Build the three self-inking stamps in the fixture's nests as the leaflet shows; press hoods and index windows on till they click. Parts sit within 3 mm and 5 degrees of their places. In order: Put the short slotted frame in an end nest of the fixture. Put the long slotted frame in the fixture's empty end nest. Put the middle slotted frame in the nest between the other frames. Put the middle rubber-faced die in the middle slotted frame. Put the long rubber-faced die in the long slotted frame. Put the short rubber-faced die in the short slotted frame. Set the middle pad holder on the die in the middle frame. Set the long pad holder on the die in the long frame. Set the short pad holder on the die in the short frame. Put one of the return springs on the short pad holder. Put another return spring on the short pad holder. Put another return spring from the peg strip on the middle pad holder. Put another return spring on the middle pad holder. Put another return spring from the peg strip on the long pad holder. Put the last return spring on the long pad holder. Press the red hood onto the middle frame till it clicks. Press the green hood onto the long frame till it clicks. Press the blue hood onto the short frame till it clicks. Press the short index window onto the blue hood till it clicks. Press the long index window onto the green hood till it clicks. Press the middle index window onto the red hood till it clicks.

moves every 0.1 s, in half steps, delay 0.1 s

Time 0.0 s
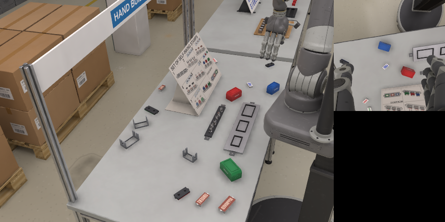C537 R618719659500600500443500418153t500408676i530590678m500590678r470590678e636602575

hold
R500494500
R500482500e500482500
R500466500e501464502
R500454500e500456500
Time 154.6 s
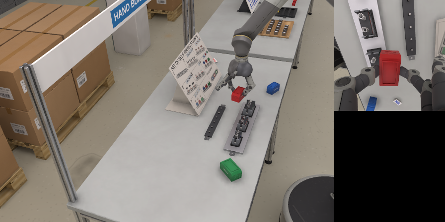C537 R569753617499600501417499556036t500470675i530603674m500529677r470596676e631608602

R500506391499478498500
R501514403499482498500
R502520436498488501500
R500522469498492501500
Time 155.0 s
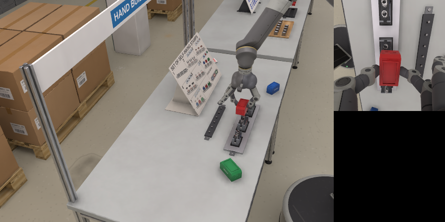C537 R570755593500600501409500542036t500470675i530603674m500529677r470596676e627606591

R500514490
R500504497
hold
hold
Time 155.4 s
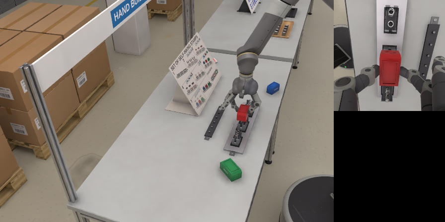C537 R570758588500600500408500539036t500470675i530603674m500529677r470596676e625607590

hold
hold
R501508502501500502500
R501516502500500503500
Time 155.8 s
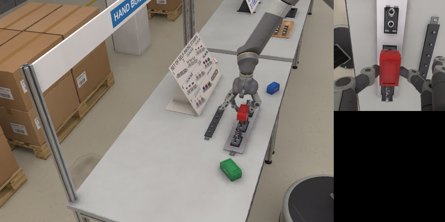C537 R570758588500600500408500539036t500470675i530603674m500529677r470596676e626607590

R501522502
R501526502
R502524499
R499520498
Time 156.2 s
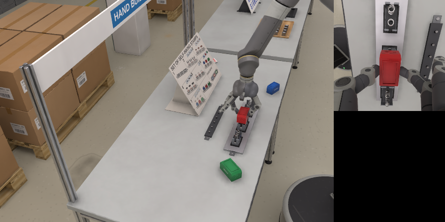C537 R570763589499600500408499539036t500470675i530603674m500529677r470596676e623610590

R500518500
R500520500
R500518500501500502500
R500518500
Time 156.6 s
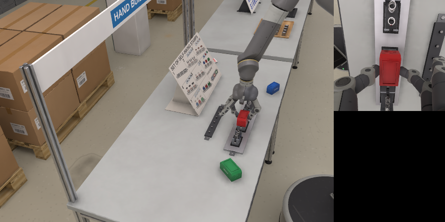C537 R570767589499600500408499539036t500470675i530603674m500529677r470596676e621613590

R500518500
R500524500
R500526500
R500526500
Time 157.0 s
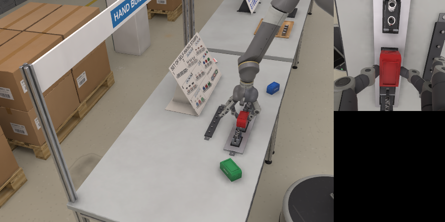C537 R570769589498600500408498539036t500470675i530603674m500529677r470596676e620614590

R500526500
hold
hold
R500514500
R501506502t500521493i500504498m500468488r500499500
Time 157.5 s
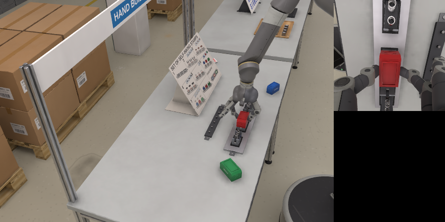C537 R570769589498600500408498539036t500469674i530603674m500528677r470596676e620614590

R501506502t500507498i500501499m500488497
Rt500499500i500499500m500501500r500501500
R500506500t500498500i500499501m500502500r500501500
Rt500497500m500502500
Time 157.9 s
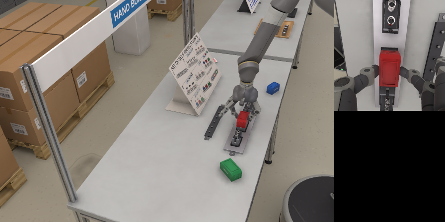C537 R570769589498600500408498539038t500468675i530603673m500529677r470595676e620614590

Rt500496500m500503500
Rt500495501i500510493m500505501r500514492
Rt500495501i500511492r500520488
Rt500497501i500516488r500521487
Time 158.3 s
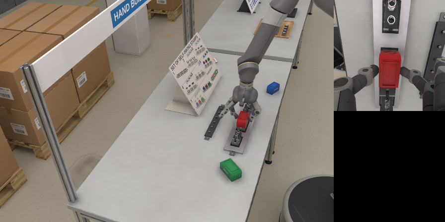C537 R570770589498600500408498539046t500464675i530605672m500533677r470598675e620614590

Ri500512491m500502500r500516489
Ri500510492r500510492
Ri500506495r500506495
Rr500503497
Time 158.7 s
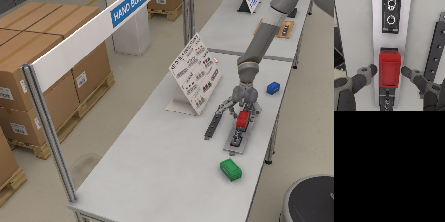C537 R570770589498600500408498539052t500461676i530623659m500537678r470621660e620614590

Rr500504496
R502498499r500503497
R502484499r500504496
R499466496500498500500t500495500m500504500
R492446478499490498500t500494500m500506500e526468497
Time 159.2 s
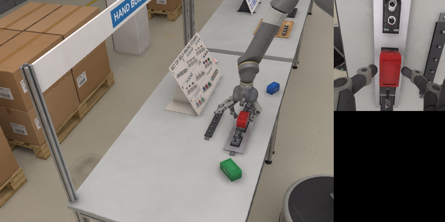C537 R570768589498600500408498539052t500461676i530624657m500537678r470621660e620613589

R483434452499478498500m500505500r500503497e525466487
R470448416502468499500e509480467
R460472388502464499500
R456490378500462497500
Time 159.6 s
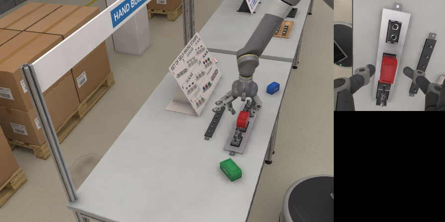C537 R566756578498600500403498524062t500456676i530624657m500542678r470621660e625607586

R456496378500462497500r500503497
R458500377500462500500
R458502377500462500500
R458508377500462500500r500503497
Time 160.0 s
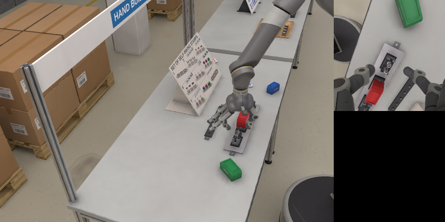C537 R557754551500600500400500495063t500456676i530624657m500542678r470620661e619611574

R456516381500462500500
R461530393500464500500r500503497
R469540409498468501500r500503497
R480542444498478501500r500506494
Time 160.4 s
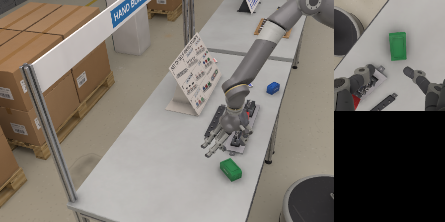C537 R548758525501600501406501467063t500456676i530624657m500542678r470618663e611623561

R491534479500486503500
R497518497
R500504500
hold
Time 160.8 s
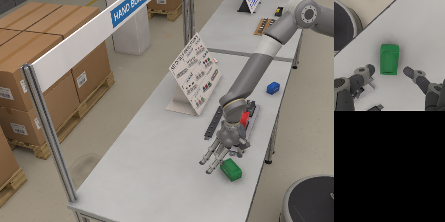C537 R545765517500600501410500455063t500456676i530624657m500542678r470618662e607630556

hold
hold
hold
R500518500
R500534500
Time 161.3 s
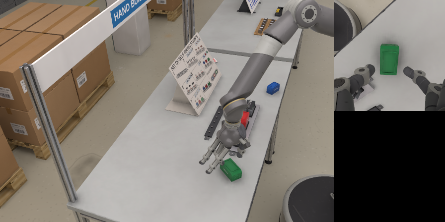C537 R545765517500600500410500456063t500456676i530624657m500542678r470619662e607630556

R502540499e487528500
R500536500
R501530502
R500524500t500504500m500496500
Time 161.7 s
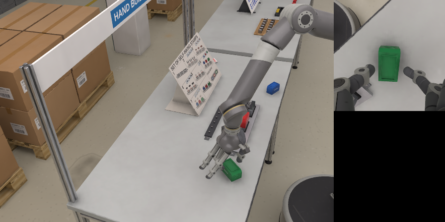C537 R545773517500600500410500456063t500456676i530624657m500542678r470619662e605636556

R499516498t500512500m500488500
R500510500
Rt500512500m500489500
Rt500507498i500499501m500490497r500505496
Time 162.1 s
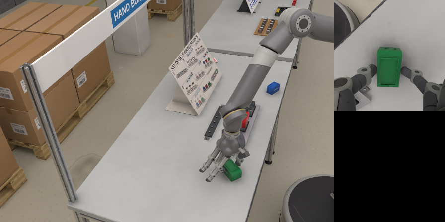C537 R545777517500600500410500456048t500463676i530624657m500534678r470619662e604639555

Rt500516495i500496503m500473491r500502499
Rt500526490i500492507m500458482r500497502
Rt500527490i500492507m500458482r500492506
Rt500529490i500492506m500457481r500492506
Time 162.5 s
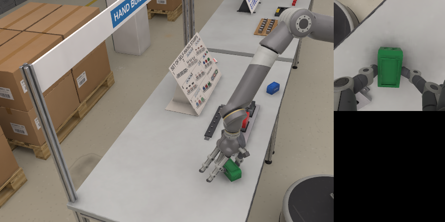C537 R545777517500600500410500456044t500465675i530621661m500532678r470619662e604639555

Rt500528490i500492506r500492506
R500498500i500492505r500492505
R500494500i500492505r500492505
R500482500500502500500i500493504r500493504
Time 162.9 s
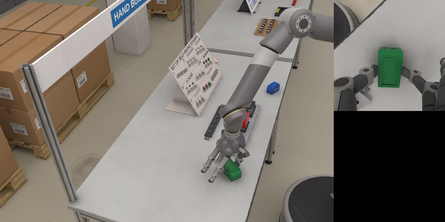C537 R545777517500600500410500456043t500466675i530611668m500532677r470610669e604638555

R503466503i500493504r500493504
R507442518500510500500i500493504r500494503
R515424537500518500500
R525426565500522500500i500496502r500496502
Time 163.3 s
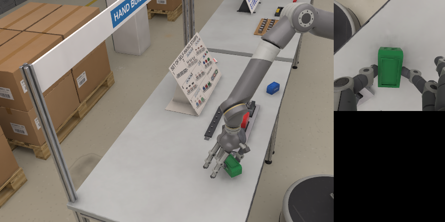C537 R546770518499600500409500459043t500466675i530602673m500532677r470601674e606632557

R533440590500524497500i500497501r500496502
R538458603500524497500
R541474609499524498500i500497501r500497501
R542484613499524498500e532460561
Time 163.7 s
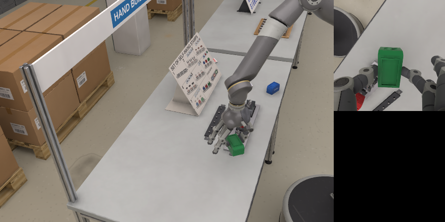C537 R552756536499600500403499476043t500466675i530598675m500532677r470597676e615616567

R542488613502526499500e531468560
R542494613502526499500e530474555
R542498611500524497500
R542500611500524497500
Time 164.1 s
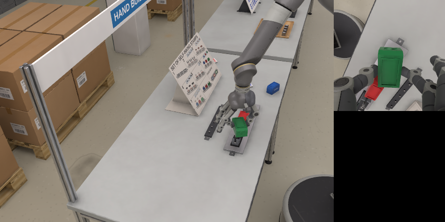C537 R561753561499600500400499495043t500466675i530596676m500532677r470595676e622608580

R542500611500524500500
R543500612500524500500
R542498613502524499500
R540498612502524499500
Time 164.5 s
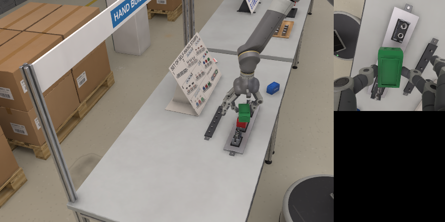C537 R571753586499600500401499513043t500466675i530596676m500532677r470595676e629604591

R541502609502524499500
R540508602500524500500
R535512590500520500500
R523518562500514500500
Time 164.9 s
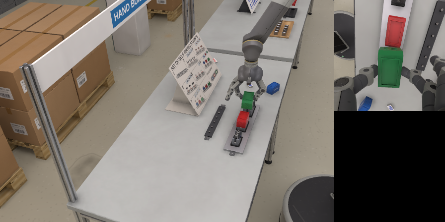C537 R579754610500600500405500532043t500466675i530596676m500532677r470595676e635603602

R510522531502508499500
R503514510502504499500
hold
hold
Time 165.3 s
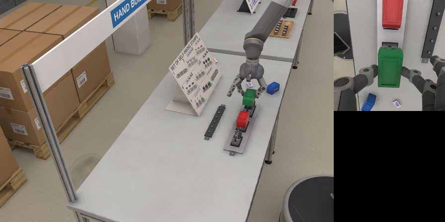C537 R582758619500600500408500539043t500466675i530596676m500532677r470595676e635606606

R502500499
hold
hold
R499500498
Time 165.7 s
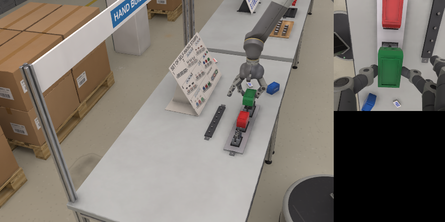C537 R583758619500600500408500539043t500466675i530596676m500532677r470595676e635606606

hold
hold
hold
R503508500500500503500
R504518499
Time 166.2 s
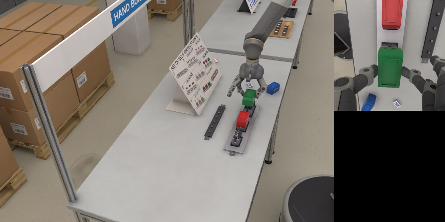C537 R582758619500600501408500539043t500466675i530596676m500532677r470595676e635606606

R503524497
R499526498
R498524501
R501520502
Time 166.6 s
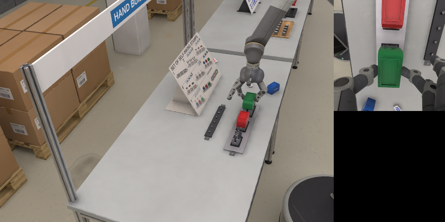C537 R583764619499600500408499539043t500466675i530596676m500532677r470595676e632609607

R500518500
R500518500
R500518500
R500518500
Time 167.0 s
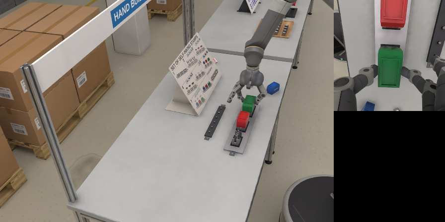C537 R583768619499600500408499539043t500466675i530596676m500532677r470595676e630612608

R500518500
R500524500e493518511
R500528500e492518512
R500526500e489518506
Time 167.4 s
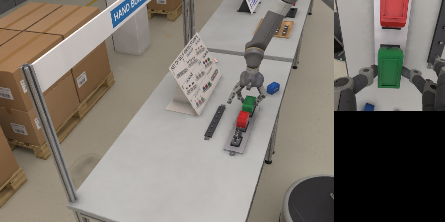C537 R583769619499600501408499539043t500466675i530596676m500532677r470595676e629613609

R500526500
hold
hold
R502514499
R502506499t500522494i500499500m500468489
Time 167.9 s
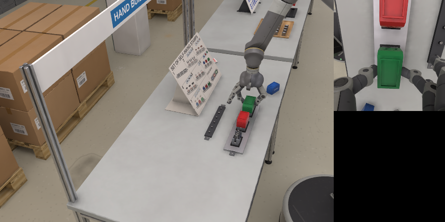C537 R583769619499600501408499539043t500466674i530596676m500532676r470595676e629614609

R502504499t500507499m500488498
Rt500499500i500501500m500500501
Rt500498500i500501500m500501500
Rt500497500m500502500
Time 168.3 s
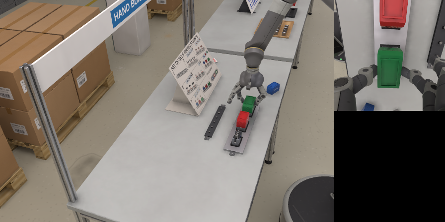C537 R583769619499600500408499539045t500465675i530595676m500533677r470595676e630613609

Rt500496500m500503500
Rt500494500i500514492m500505500r500514492
Rt500496501i500518489m500506501r500520489
Rt500497501i500519488m500504501r500522486
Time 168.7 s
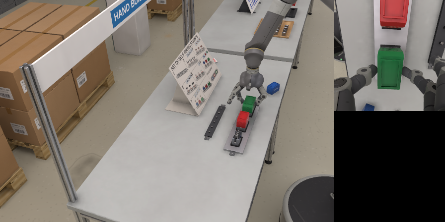C537 R583770619499600500408499539053t500461675i530598675m500536677r470597675e629613609

Ri500517488r500517488
Ri500511492r500511491
Ri500508494
Ri500504497r500504497
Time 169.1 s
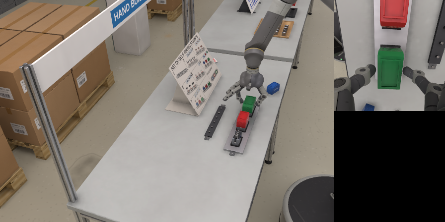C537 R583770619499600500408499539060t500458676i530621660m500541678r470621660e629613609

hold
R500498500
R500486500
R501468502t500504500m500496500
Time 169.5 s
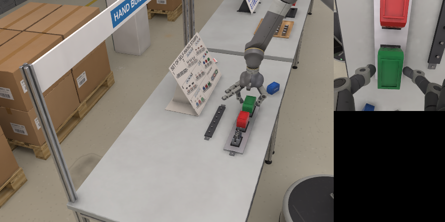C537 R583769619499600500408499539060t500458676i530624657m500541678r470625657e629613609

R508438506500506500500m500494499
R518418519500512500500t500513498i500497502m500480496r500497503
R541422544500516500500t500503499i500500499m500495499r500499500
R563442567499520498500t500500501i500502498m500502501r500500499
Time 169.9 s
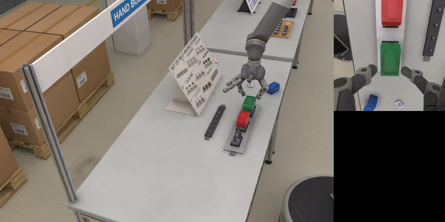C537 R585757621499600501410498543049t500462676i530623658m500533677r470624657e637604607

R574466584499522498500t500496501i500503497r500502498
R579484590499522498500i500503497
R582496590499522498500i500505496
R583504587499520498500i500505496m500501500
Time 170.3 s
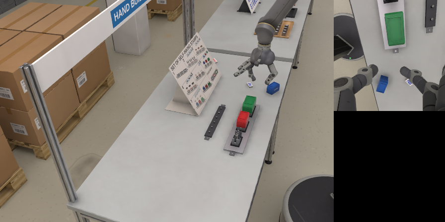C537 R600748638499600501417499556049t500462676i530619662m500535678r470625657e651598612

R580518587499520498500
R574534584500522500500i500504496e529524554
R560556567502520499500i500502498e513536557
R542568548502518499500e495546551
